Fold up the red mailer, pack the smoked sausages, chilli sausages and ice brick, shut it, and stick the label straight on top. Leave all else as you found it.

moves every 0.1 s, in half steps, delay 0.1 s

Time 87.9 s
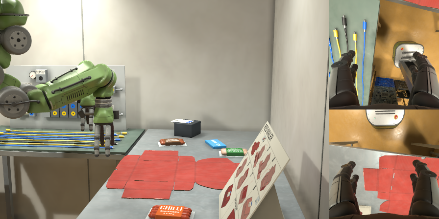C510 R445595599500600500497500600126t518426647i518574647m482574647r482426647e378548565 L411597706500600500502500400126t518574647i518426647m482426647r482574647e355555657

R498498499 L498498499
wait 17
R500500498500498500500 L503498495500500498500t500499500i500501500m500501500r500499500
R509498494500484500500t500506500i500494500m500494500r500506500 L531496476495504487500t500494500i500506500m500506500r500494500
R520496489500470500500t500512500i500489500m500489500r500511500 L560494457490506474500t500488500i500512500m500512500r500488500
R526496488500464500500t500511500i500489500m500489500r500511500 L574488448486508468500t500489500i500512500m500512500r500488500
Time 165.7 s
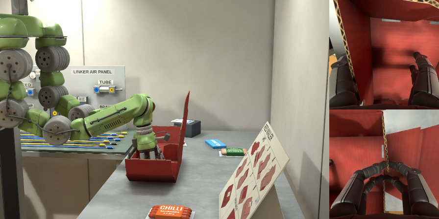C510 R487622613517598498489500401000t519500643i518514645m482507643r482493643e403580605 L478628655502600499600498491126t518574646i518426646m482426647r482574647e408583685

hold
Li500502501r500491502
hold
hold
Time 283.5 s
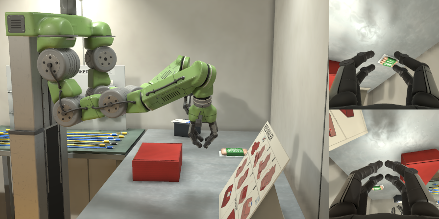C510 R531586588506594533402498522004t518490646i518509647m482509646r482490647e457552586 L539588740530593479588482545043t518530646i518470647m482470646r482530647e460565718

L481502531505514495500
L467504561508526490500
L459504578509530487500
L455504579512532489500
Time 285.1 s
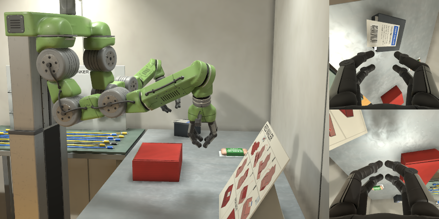C510 R531586588506594533402498522004t518490646i518509647m482509646r482490647e457552586 L508593797540589478580454462043t518530646i518470647m482470646r482530647e449555744

L498498499502500500500
hold
hold
hold
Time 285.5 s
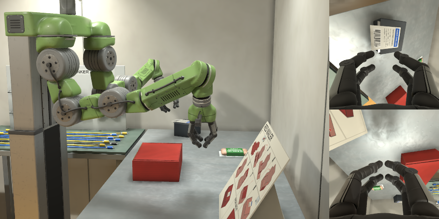C510 R531587588506594534402498522004t518490646i518509647m482509646r482490647e457552586 L506593799540589479579455458043t518530646i518470647m482470646r482530647e449555744

hold
L498496499
hold
L498496499
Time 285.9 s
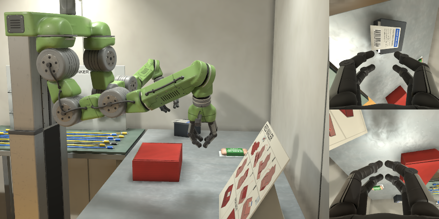C510 R531586588506594533402498522004t518490646i518509647m482509646r482490647e457552586 L506593799540589479579455458043t518530646i518470647m482470646r482530647e449555744

hold
hold
hold
L504522507505498497500t500503500i500497500m500497500r500503500
L510548518508494492500
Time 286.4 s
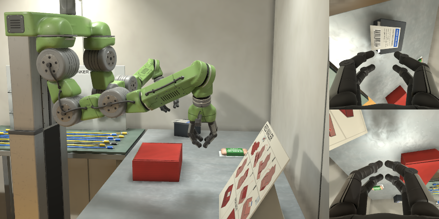C510 R531586588506594533402498522004t518490646i518509647m482509646r482490647e457552586 L507595800541589481579455458044t518530646i518470647m482470646r482530647e448556744

L513558520510494491500t500503500
L513554520510494491500
L510550514507496494500
L506542509505498497500
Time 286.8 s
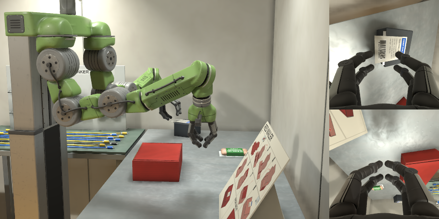C510 R531586588506594533402498522004t518490646i518509647m482509646r482490647e457552586 L510607804546588487578453458049t518533646i518467647m482468646r482532647e448565744

L510528500
L516514490
L522504487
L521500485
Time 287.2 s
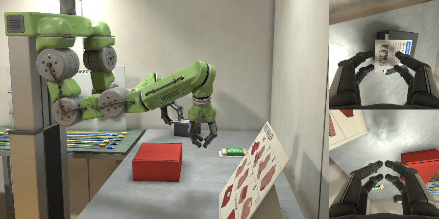C510 R531586588506594533402498522004t518490646i518509647m482509646r482490647e457552586 L513611804547588489578453458049t518533646i518467647m482468646r482532647e449571744

L512498489
hold
hold
hold
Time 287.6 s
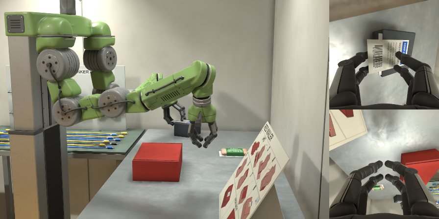C510 R531586588506594533402498522004t518490646i518509647m482509646r482490647e457552586 L516611802547588489578453458049t518533646i518467647m482468646r482532647e450572743

L498494499t500495500i500505500m500504500r500495500
L498490499
L498488499t500495500i500505500m500504500r500495500
L498488499t500495500i500505500m500504500r500495500
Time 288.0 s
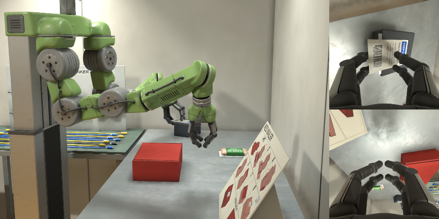C510 R531586588506594533402498522004t518490646i518509647m482509646r482490647e457552586 L516610802547588489578453458041t518529646i518471647m482470646r482529647e450572743

L496488501t500495500i500505500m500504500r500495500
L494488501t500495500i500505500m500504500r500495500
L494488501t500495500i500505500m500504500r500495500
L494490499t500495500i500505500m500504500r500495500
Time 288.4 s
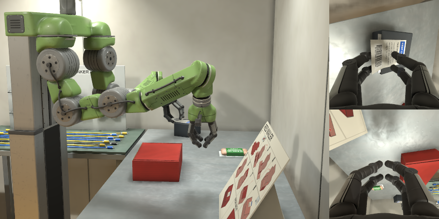C510 R531586588506594533402498522004t518490646i518509647m482509646r482490647e457552586 L515608803547588489578453458030t518523646i518476647m482475646r482523647e450571743

L494492499t500495500i500505500m500504500r500495500
L492496502t500495500i500505500m500504500r500495500
Lt500495500i500505500m500504500r500495500
L494498501t500495500i500505500m500504500r500495500
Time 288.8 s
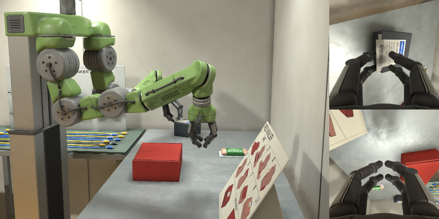C510 R531586588506594533402498522004t518490646i518509647m482509646r482490647e457552586 L514607803547588489578453458018t518517646i518482647m482479646r482518647e450571744

L494498501t500495500i500505500m500504500r500495500
L492498500t500495500i500505500m500504500r500495500
L492498500t500495500i500505500m500504500r500495500
L494498501t500495500i500505500m500504500r500495500
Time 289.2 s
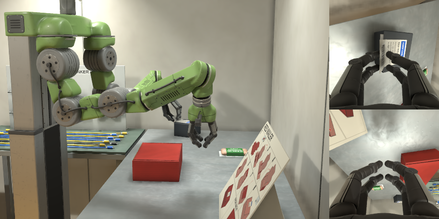C510 R531586588506594533402498522004t518490646i518509647m482509646r482490647e457552586 L513607804547588489578453458005t518510646i518488647m482484646r482511647e450571744

L494498501t500495500i500505500m500504500r500495500
L494498501t500496500i500505500m500504500r500495500
L494498499t500499500i500505500m500504500r500495500
L494496499t500500499m500504500r500499499
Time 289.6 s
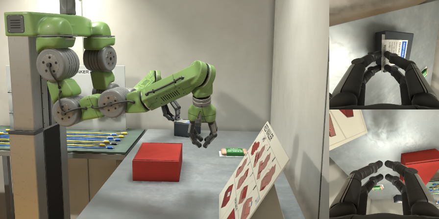C510 R531586588506594533402498522004t518490646i518509647m482509646r482490647e457552586 L513608804547588489578453458000t519506647i518491648m482488646r482507647e449570744

L494498499t500500499i500503498m500504500r500500499
Lm500504500
L498498499i500503499m500500499r500499500
Lt500496498i500509497m500504498r500493498
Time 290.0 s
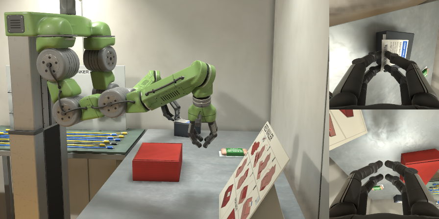C510 R532586588506594533402498522004t518490646i518509647m482509646r482490647e457552586 L512608804547588489578453458000t519508647i518493647m482491647r482508647e449570744

Lt500492497i500513495m500509496r500488495
Lt500490496i500515493m500512495r500486494
L498492499r500487493
L498482499
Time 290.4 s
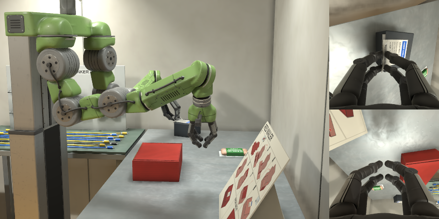C510 R532587588506594533402498522004t518490646i518509647m482509646r482490647e457552586 L512607804547588489578453458000t519507647i518495647m482493646r482506646e449570744

L500472498
L499464496r500488494
L503454493500500498500
L504448493
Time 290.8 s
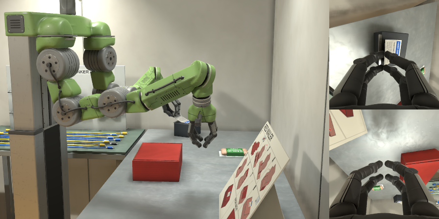C510 R531586588506594533402498522004t518490646i518509647m482509646r482490647e457552586 L512601804547588489578453458000t519507647i518495646m482493645r482505646e450569745

L506442492497500497500
L508440490497500497500
L510444475499498494500
L516456447498498492500
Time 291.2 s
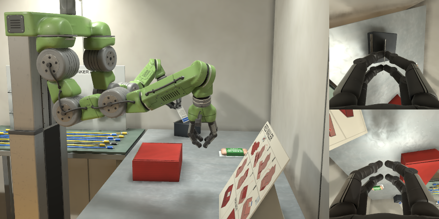C510 R531586588506594533402498522004t518490646i518509647m482509646r482490647e457552586 L515588801550586488577450459000t519507647i518495646m482493645r482505646e451564745

L520470421496496491500
L522480402496494491500
L523486396497494488500
L522490394495496489500t500490495i500512495
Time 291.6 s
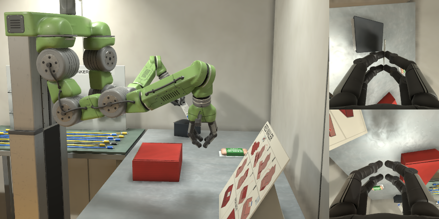C510 R531587588506594533402498522004t518490646i518509647m482509646r482490647e457552586 L521583782556582489574444463000t519507647i518495646m482493645r482505646e449571733

L522492394495496489500
L520492394495494489500
L518494395495494489500
L516496393495496489500
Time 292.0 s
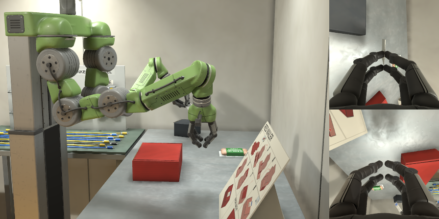C510 R531586588506594533402498522004t518490646i518509647m482509646r482490647e457552586 L526582762562577490571438467000t519507646i518495647m482493645r482505646e446577722

L513496392495496489500
L511498392495496489500
L510500393495496489500
L505500392495496489500
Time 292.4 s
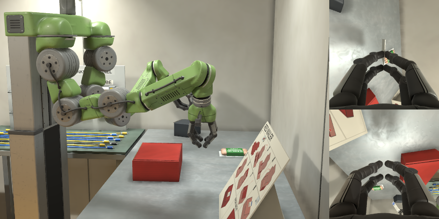C510 R531586588506594533402498522004t518490646i518509647m482509646r482490647e457552586 L529581739569572490567432472000t519507646i518495647m482493645r482505646e442587710

L503500392493496489500
L501504393493496489500
L499506391495496489500
L497506392495496489500
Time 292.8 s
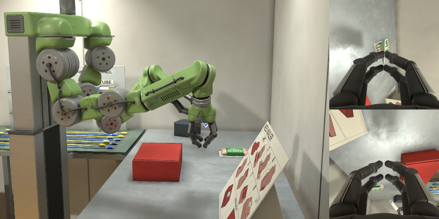C510 R531586588506594533402498522004t518490646i518509647m482509646r482490647e457552586 L531582715575566491563426477000t519507646i518495647m482493645r482505646e433592700

L495506394495496487500
L493508395495496487500
L491510393493496489500
L491512393493496489500
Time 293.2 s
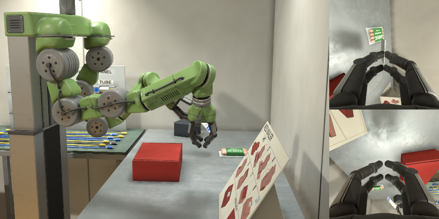C510 R531586588506594534402498522004t518490646i518509647m482509646r482490647e457552586 L531584689581558493556419482000t519507646i518495647m482493645r482505646e420596697

L491510393495496489500
L491510391495496489500
L491510391493498489500
L491512391493498489500
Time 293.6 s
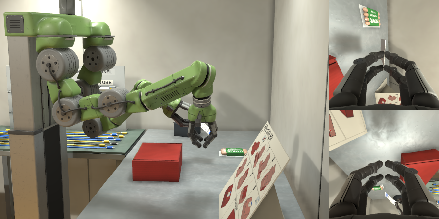C510 R531586588506594533402498522004t518490646i518509647m482509646r482490647e457552586 L530586669585552494551415486000t519507646i518495647m482493645r482505646e419597700

L489512392493498489500
L489510392493498489500
L491508418496498491500
L495502460
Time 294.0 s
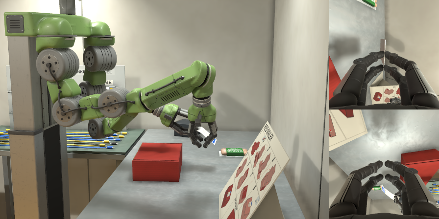C510 R531587588506594533402498522004t518490646i518509647m482509646r482490647e457552586 L528588645589544494544411490000t519507646i518495647m482493645r482505646e425599698

hold
hold
hold
hold
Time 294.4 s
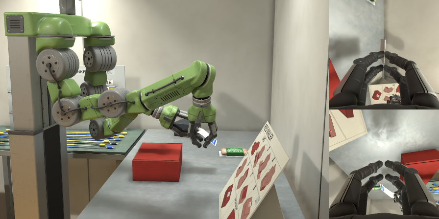C510 R531586588506594534402498522004t518490646i518509647m482509646r482490647e457552586 L528588643590543494543410491000t519507646i518495647m482493645r482505646e427599696

hold
L501500504
hold
L499500502
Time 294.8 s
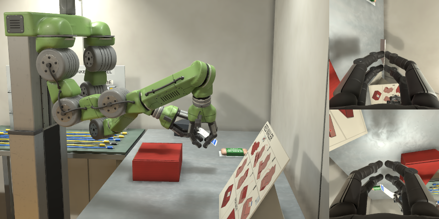C510 R531587588506594534402498522004t518490646i518509647m482509646r482490647e457552586 L529588643590544494543410491000t519507646i518495647m482493645r482505646e427599696

hold
hold
B497498501
B489493504
B477486509
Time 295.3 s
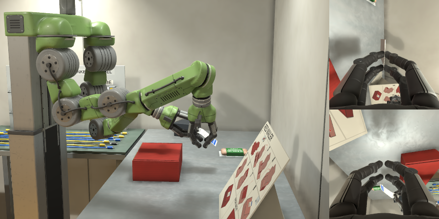C510 R531587588506594533402498521004t518490646i518509647m482509646r482490647e456552586 L528589643590544494543410491000t519507646i518495647m482493645r482505646e426599696

B465479514
B456473517
B451469519
B449468520
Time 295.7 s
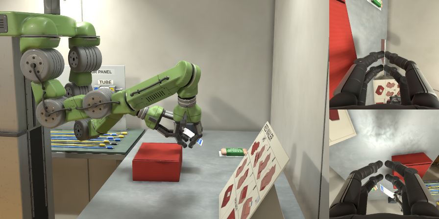C510 R516586588504594534401498517004t518490646i518509647m482509646r482490647e443552583 L510588643590543498543410493000t519507646i518495647m482493645r482505646e409599692

B450469520
B454472519
B462476516
B471482512
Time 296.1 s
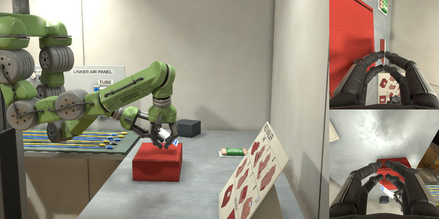C510 R496586585503594534401499511004t518490646i518509647m482509646r482490647e425552577 L487588640590543503543410495000t519507646i518495647m482493645r482505646e384599684

Lt500489494m500509496r500489495 B483489507
hold
hold
hold
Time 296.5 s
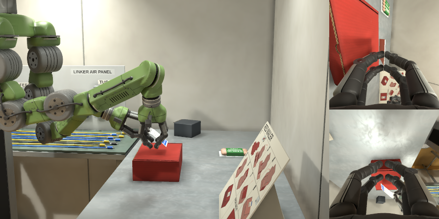C510 R490586584502594534400499510004t518490646i518509647m482509646r482490647e417552574 L480588639590543505543410496000t519506646i518495647m482493645r482505646e373599680

hold
hold
hold
hold
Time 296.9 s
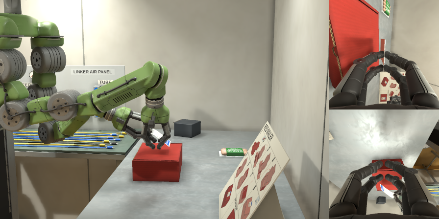C510 R491586585502594534400498510004t518490646i518509647m482509646r482490647e417552574 L482588640590544505544410496000t519506646i518495647m482493645r482505646e374599680

hold
hold
hold
R506498542
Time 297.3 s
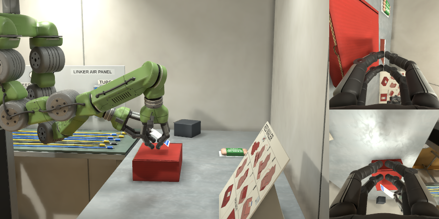C510 R491587585502594534400498510004t518490646i518509647m482509646r482490647e417552574 L481588639590544505544410496000t519506646i518495647m482493645r482505646e374599680

R512498584500498498500
R516498601
R514498595501498498500
R508498560
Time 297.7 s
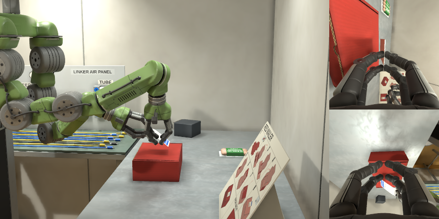C510 R494587604502594534400499508004t518490646i518509647m482509646r482490647e420554582 L481588639590543505544410496000t519506646i518495647m482493645r482505646e374599680

R503498520500500498500
hold
hold
hold
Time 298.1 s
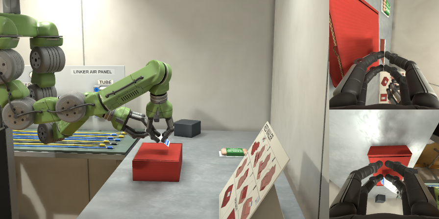C510 R495587607503594534400500508004t518490646i518509647m482509646r482490647e421555584 L481588639590544505544410496000t519506646i518495647m482493645r482505646e374599680

hold
R507510539 L501522498
R517520578 L504544493499500502500
R523526595 L503552493499500506500
